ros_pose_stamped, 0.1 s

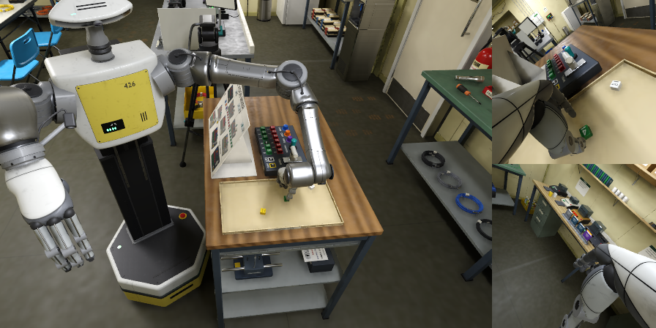R 606 -223 423, 0 0 -100, 100 0 0, 104, tips 9 -10 133, 25 112 135, 7 113 135, -11 113 131. L 521 423 51, -1 0 -100, 88 -48 -1, 25, tips 14 -22 134, 16 -79 136, 7 -47 80, -11 -44 71. Base. Camera 1033 -152 899, -59 43 -69, 57 82 3
right_pose: {position: {x: 0.6061, y: -0.2228, z: 0.4230}, orientation: {x: -0.707, y: -0.707, z: 0.001, w: 0.000}}
right_gripper: {position: 0.1037}
right_thumb: {thumb_x: 0.0088, thumb_y: -0.0100, thumb_z: 0.1331}
right_index: {index_x: 0.0249, index_y: 0.1122, index_z: 0.1349}
right_middle: {middle_x: 0.0065, middle_y: 0.1127, middle_z: 0.1353}
right_ring: {ring_x: -0.0114, ring_y: 0.1131, ring_z: 0.1313}
left_pose: {position: {x: 0.5205, y: 0.4226, z: 0.0508}, orientation: {x: -0.859, y: -0.512, z: 0.004, w: 0.004}}
left_gripper: {position: 0.0246}
left_thumb: {thumb_x: 0.0139, thumb_y: -0.0223, thumb_z: 0.1339}
left_index: {index_x: 0.0162, index_y: -0.0791, index_z: 0.1356}
left_middle: {middle_x: 0.0071, middle_y: -0.0471, middle_z: 0.0802}
left_ring: {ring_x: -0.0107, ring_y: -0.0438, ring_z: 0.0709}
base: {forward: 0.0000, left: 0.0000, turn_left: 0.000}

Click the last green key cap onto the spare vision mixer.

right_pose: {position: {x: 0.6057, y: -0.2225, z: 0.4231}, orientation: {x: -0.707, y: -0.707, z: 0.001, w: 0.000}}
left_pose: {position: {x: 0.5204, y: 0.4229, z: 0.0423}, orientation: {x: -0.860, y: -0.510, z: 0.002, w: 0.000}}
left_gripper: {position: 0.0244}
left_thumb: {thumb_x: 0.0142, thumb_y: -0.0225, thumb_z: 0.1338}
left_index: {index_x: 0.0161, index_y: -0.0790, index_z: 0.1356}
left_middle: {middle_x: 0.0071, middle_y: -0.0472, middle_z: 0.0804}
left_ring: {ring_x: -0.0106, ring_y: -0.0437, ring_z: 0.0707}
base: {forward: 0.0000, left: 0.0001, turn_left: 0.000}
